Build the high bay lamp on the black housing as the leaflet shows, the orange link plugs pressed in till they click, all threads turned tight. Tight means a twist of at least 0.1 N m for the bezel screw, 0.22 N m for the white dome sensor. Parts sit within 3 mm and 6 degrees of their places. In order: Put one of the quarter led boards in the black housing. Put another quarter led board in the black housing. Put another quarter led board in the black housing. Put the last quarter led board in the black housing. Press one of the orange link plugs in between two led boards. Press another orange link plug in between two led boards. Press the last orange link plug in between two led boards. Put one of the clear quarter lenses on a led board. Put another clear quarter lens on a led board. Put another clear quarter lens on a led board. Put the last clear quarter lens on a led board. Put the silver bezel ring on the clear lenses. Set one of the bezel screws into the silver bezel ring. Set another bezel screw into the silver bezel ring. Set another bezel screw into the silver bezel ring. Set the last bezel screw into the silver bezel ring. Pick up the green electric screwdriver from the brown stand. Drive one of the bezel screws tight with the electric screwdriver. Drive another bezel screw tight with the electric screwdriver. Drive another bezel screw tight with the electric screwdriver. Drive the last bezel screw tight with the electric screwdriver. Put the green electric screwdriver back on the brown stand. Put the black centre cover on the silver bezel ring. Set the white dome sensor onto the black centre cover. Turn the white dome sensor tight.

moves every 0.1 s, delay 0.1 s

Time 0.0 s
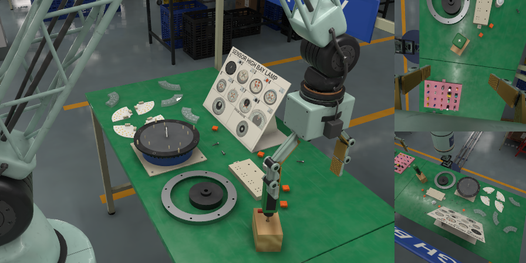C533 R560658435500600500591500542176e493480411

hold
R495500507
R489499518500499500500
R480499533
R472499546500498500500
R468499553500498500500
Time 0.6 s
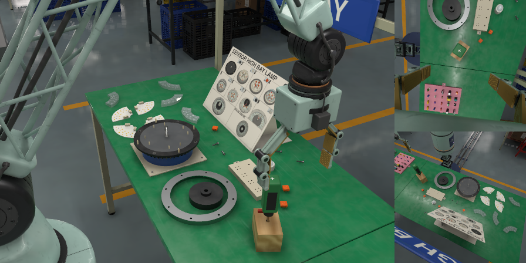C533 R554658445500600500590500543176e490479415

R466498555500498500500
R466499555501497501500
R465499556
R466499555502498501500
R466499555502497501500
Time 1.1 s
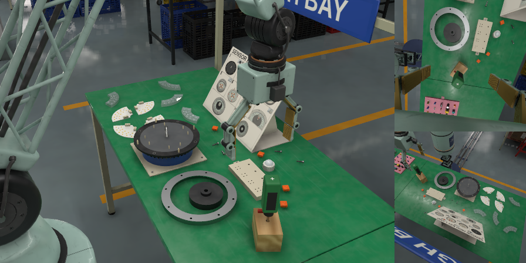C533 R536657475501600498589500546176e479478432

R466499555502497502500
R466499555502498502500
R466499555502498502500
R466499556502497501500
R466499556502497501500
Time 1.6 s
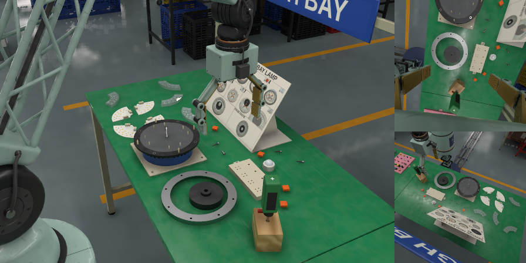C533 R518656504501600498586500550176e469480448

R466499555
R466499555502498502500
R467499556502497502500
R466499556502497501500
R466499556503498501500
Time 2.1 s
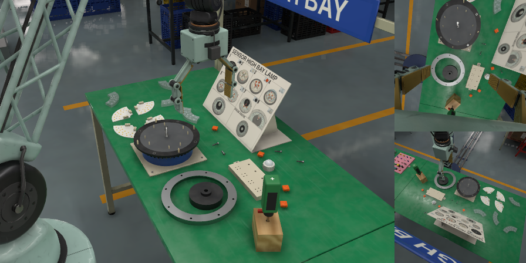C533 R500655534501600498584500554176e458485464

R466498556503498501500
R467499556502498501500
R466500556502497501500
R466499556
R467499555502498501500
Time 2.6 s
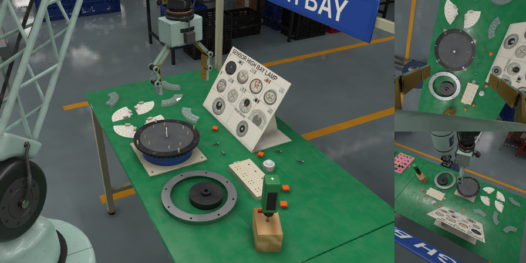C533 R482655564501600498582500558176e448493480

R468500553502498501500
R474500545502498501500
R481499531
R491500517503499501500
R497500508
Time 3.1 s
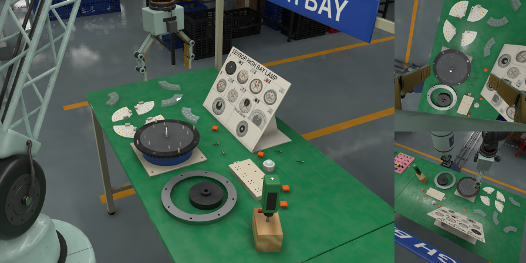C533 R468654586501600498580501560176e440503494

hold
hold
hold
R500500500
hold
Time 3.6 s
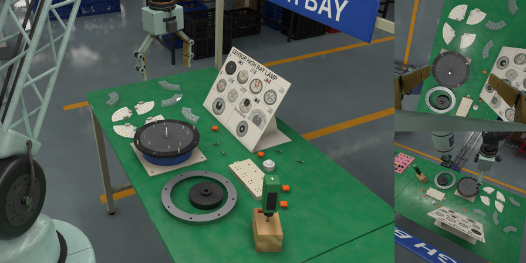C533 R468654587500600500580500560176e440502494

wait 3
Re500502499
Re499504498
Re499506497
R500499500e499506496
Re499507496
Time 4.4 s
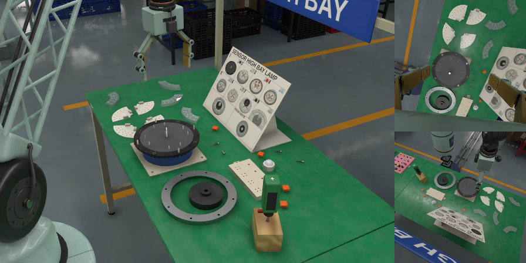C533 R468654587500600500580500560176e440504493

Re498509496
Re498510495
Re498511494
Re498512494
Re498514494
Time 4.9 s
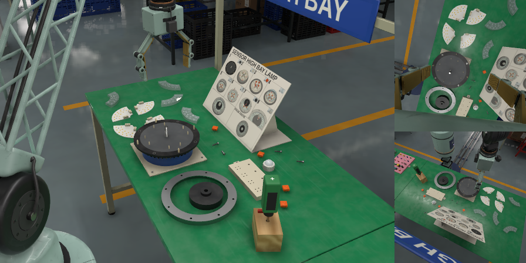C533 R468654587500600500580500560176e439508490

Re498515494
Re498515494
Re498515494
Re498515494
Re498516494
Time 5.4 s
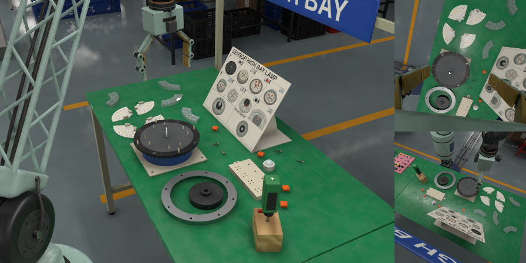C533 R468654587500600501580500560176e438515486

Re498516494
Re498516495
Re498516495
Re498517495
Re498518495
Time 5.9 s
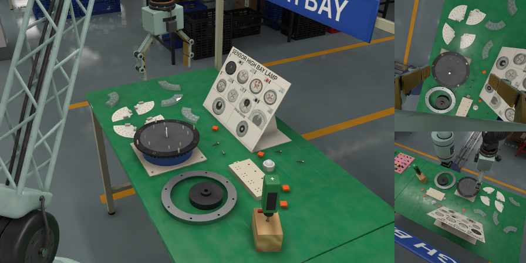C533 R468654587500600501580499560176e437524482

Re498518496
Re499517496
Re499514497
Re499512498
Re499511499
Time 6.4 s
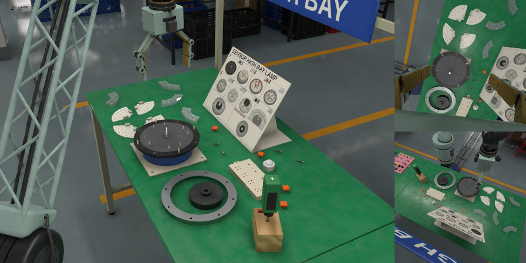C533 R468654587500600500580500560176e436532479

Re499510499
R500502500
Re500505500
hold
hold
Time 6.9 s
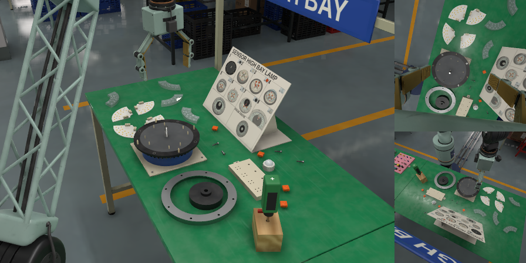C533 R468654587500600500580500560176e435536478

hold
hold
hold
R499488500
R499477501500499500500
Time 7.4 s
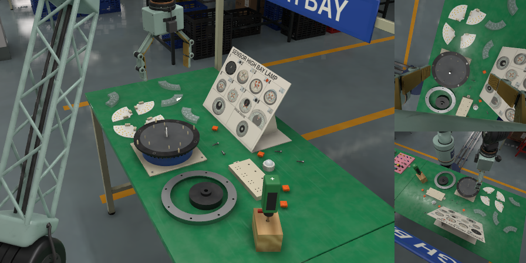C533 R468654587500600500580500560176e435536478

R496475506500496500500
R493485513500493500460
R487503523499488499460
R482520530500483499460
R478535538500480499460
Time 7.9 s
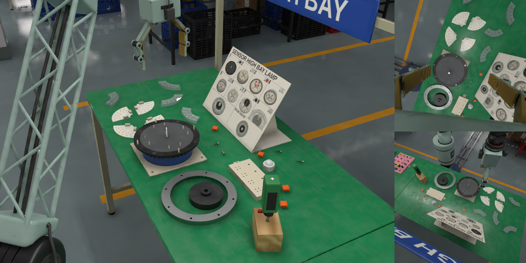C533 R465645592500600500573499568170e434538481

R477538539501479498460
R476541541501478498460
R476541540501477498460
R476540541501477499460
R475540541502477499460
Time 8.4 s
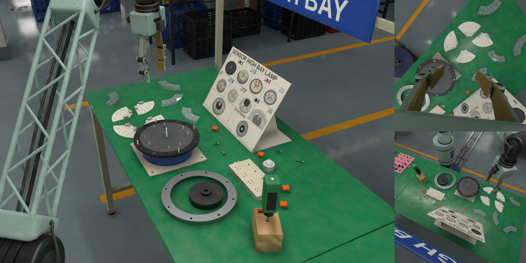C533 R453665613503600499541499591098e429555500

R476541541502478499460
R475541541502478498460
R476541542502477498500
R476540541501477499500
R478539540501478499500
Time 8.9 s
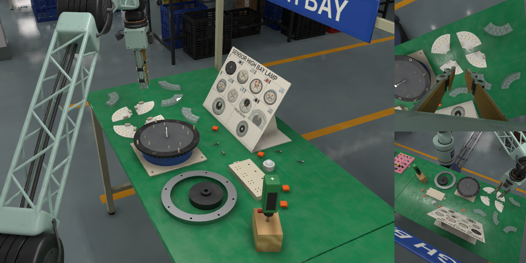C533 R440686634505600500500500600029e422579519

R478540539502479499500
R481542532502483498500
R485546526502486499500
R490542517502491499500
R497529508502496500500
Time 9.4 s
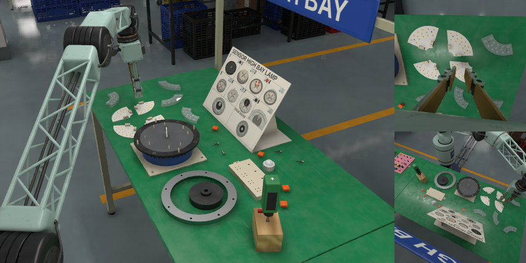C533 R429707652507600501466502594029e416610534

R500515503
hold
R500502501
R500500500
hold
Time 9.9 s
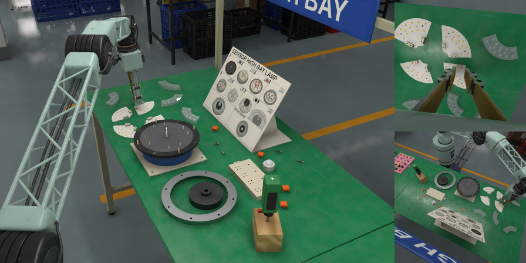C533 R428715654507600503463500593029e415615535

hold
hold
hold
R501506499
R501512498
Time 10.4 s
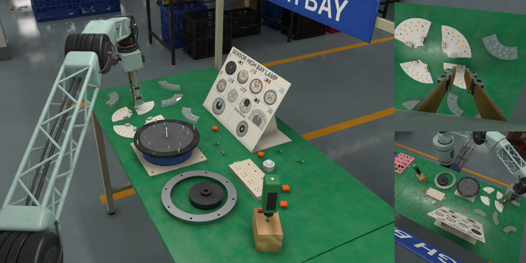C533 R428715654507600503463500593029e415614535

R501514498
R500512499
R500507500
hold
hold
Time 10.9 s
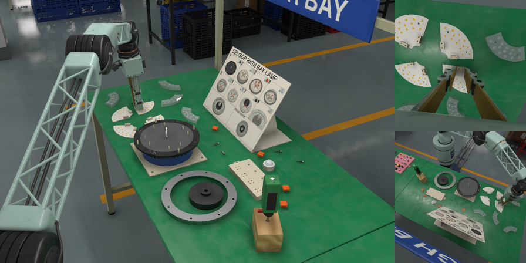C533 R429721654507600503463500593029e415615535

R500500500500500500480
hold
hold
hold
hold
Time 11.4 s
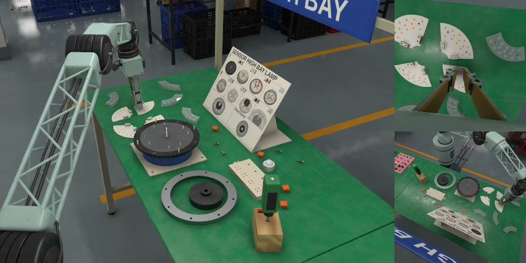C533 R429721654507600503463500593021e415615535

hold
R500487499
R501473495500502500500
R505464483500508500500
R510466472500513501500
R514473461500517501500
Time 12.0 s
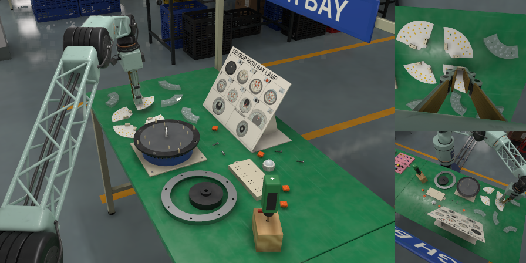C533 R429712651508600503467500595020e416606532

R515479454499520501500
R516484449498523501500
R518482445497525501500
R520482443497526501500
R520482442497527501500
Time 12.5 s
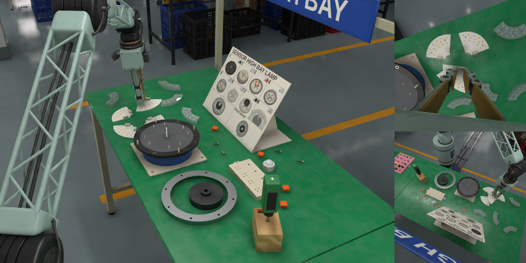C533 R438701626507600503506497600020e420572515

R520482442497527501500
R519481442497526501500
R519482442496526501500
R520483442496527500500
R520483443496527500500
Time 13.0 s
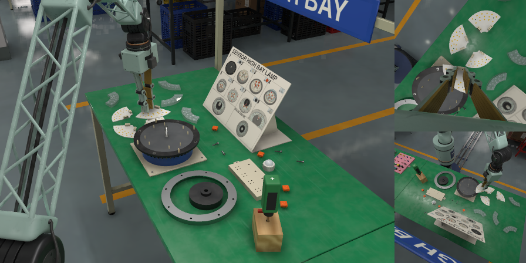C533 R448692594505600500552498585020e426548494

R520482442496527500500
R518485446497525500500
R516491452496522499500
R513506463496517499500
R509525478497511499500
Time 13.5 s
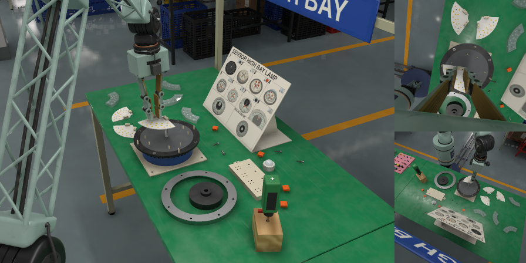C533 R457684564503600496586499552020e430532474

R504534490497505500500
R501531498498502500500
R501519500
R500509500
R500502500
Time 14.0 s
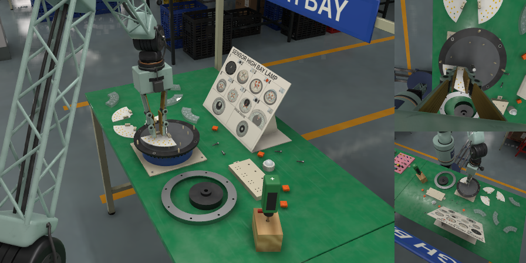C533 R460697558503600492591501542020e433536478

hold
hold
hold
R500500501
R500502502501500499500
R500504502
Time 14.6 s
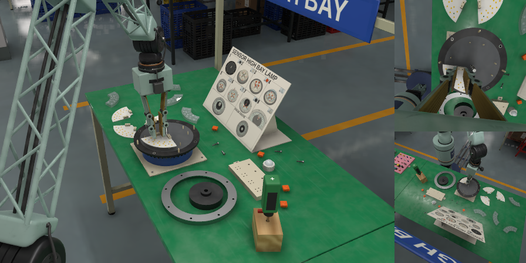C533 R460698558503600493591500542020e433536478

R499505501
R500505500
R500505500
R500505500
R500504500
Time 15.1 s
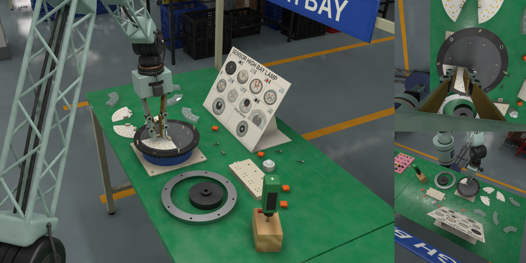C533 R460701559504600494591499542020e433537479

R500504500
R500505500
R500504500
hold
R500500500
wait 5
R500500500500500500510
